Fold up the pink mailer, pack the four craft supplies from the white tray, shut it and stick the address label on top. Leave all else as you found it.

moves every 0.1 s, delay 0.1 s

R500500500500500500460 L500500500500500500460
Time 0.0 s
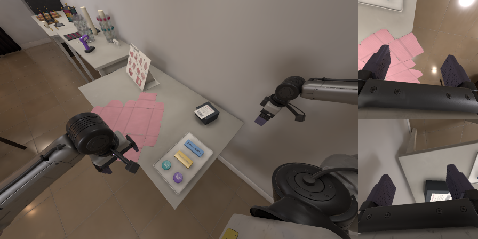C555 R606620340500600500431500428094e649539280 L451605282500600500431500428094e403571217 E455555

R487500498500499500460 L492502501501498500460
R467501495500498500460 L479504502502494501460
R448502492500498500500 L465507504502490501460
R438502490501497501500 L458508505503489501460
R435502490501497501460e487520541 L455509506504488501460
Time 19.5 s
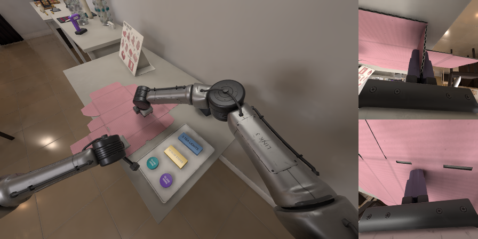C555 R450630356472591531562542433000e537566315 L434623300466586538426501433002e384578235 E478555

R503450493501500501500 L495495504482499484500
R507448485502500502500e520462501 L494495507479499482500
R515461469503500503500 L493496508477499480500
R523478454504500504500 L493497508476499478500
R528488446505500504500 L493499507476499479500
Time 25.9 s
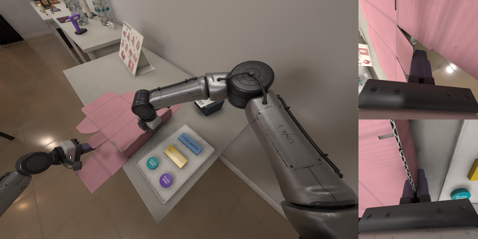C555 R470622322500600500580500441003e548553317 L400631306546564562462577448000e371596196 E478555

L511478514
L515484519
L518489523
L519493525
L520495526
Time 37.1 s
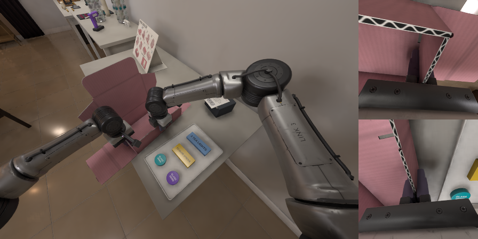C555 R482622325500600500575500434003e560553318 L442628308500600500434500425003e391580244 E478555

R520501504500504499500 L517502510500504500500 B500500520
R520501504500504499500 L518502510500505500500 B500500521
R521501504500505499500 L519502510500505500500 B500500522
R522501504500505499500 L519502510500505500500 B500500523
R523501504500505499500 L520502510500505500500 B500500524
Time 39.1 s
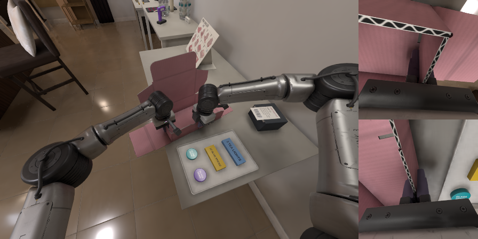C555 R528622330500600500548501413003e604551311 L485628327500600500412500452003e427579269 E478555

R521501497499504499500e516499492 L520502504500505500500 B500500522
R520501497499504500500 L519502503500505500500 B500500521
R519501497500504500500 L518502502500504500500 B500500520
R518501497500504500500 L518502502500504500500 B500500519
R516501497499504500500 L516502502500504500500 B500500518
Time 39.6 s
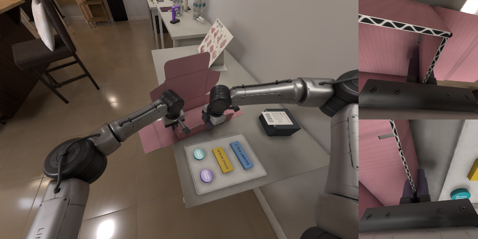C555 R539622329500600500542501409003e614552306 L495628329500600500409500459003e437579272 E478555

R515501497499503499500 L515502501500504500500 B500500517
R514501497499503500500 L514502501500503500500 B500500516
R512501497500503500500 L513502501500503500500 B500500514
R511501497500503500500 L511502500500503500500 B500500513
R510501497 L510502500 B500500511
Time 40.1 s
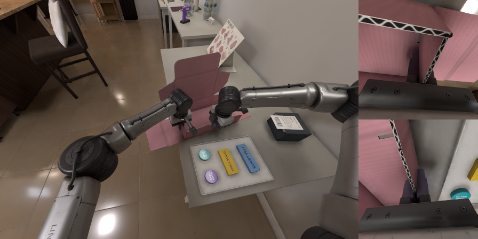C555 R546622327500600500536501407003e621554302 L503628330500600500407500464003e444579273 E478555

R508501497499502500500 L508502500500502500500 B500500510
R507501498 L507502500500502500500 B500500508
R506501498499501500500 L506502500 B500500507
R504501498500501500500 L504502499500501500500 B500500505
R503501499 L502502499500501500500 B500500504
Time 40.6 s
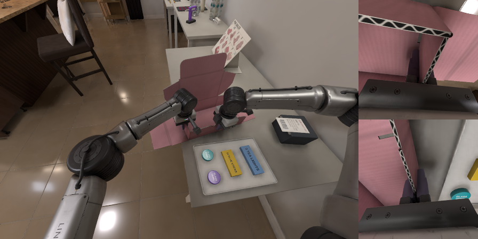C555 R550622326500600500533500406003e625555300 L507628331500600500406500467003e448579274 E478555

L501502499
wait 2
R500500499500500500515
L500505499
L500507499
R500497500 L499509499
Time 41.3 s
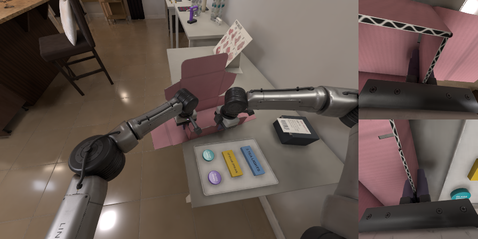C555 R551622326500600501533501406003e626555299 L508628331500600500406500467003e449579274 E478555

R500478500 L499510499
R505459500
R526460502
R549475504499500500482
R565491506
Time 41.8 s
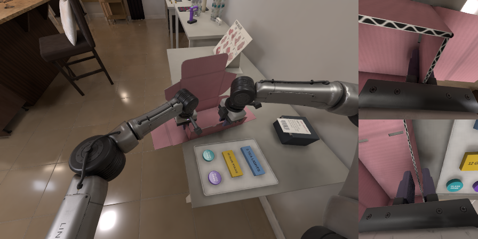C554 R555610327499600501533501406018e630553295 L508628331500600500405500467003e449580273 E478555

R565505506
R547525504500501499500
R525539505e509512489
R509531520e494498508
R500513536
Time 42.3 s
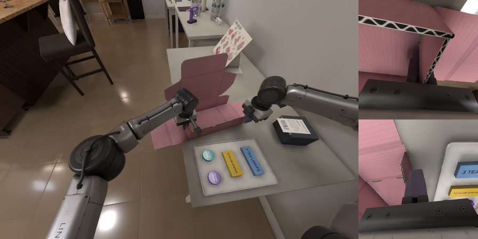C555 R581616330500600500532500405000e645563280 L508628331500600500405500467003e449580274 E478555

R487501536
R475500524
R466500514
R463500509
R465500500e478491519
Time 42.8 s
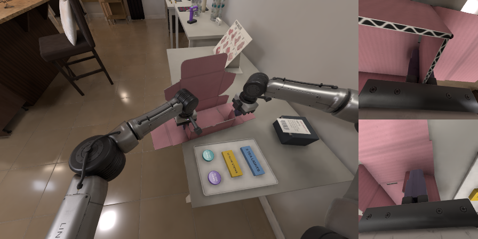C554 R573619344500600500532500405000e634558292 L508628331500600500406500467003e449580273 E478555

R469500492e482491514
R476500483
R483501477
R489501476
R493501480
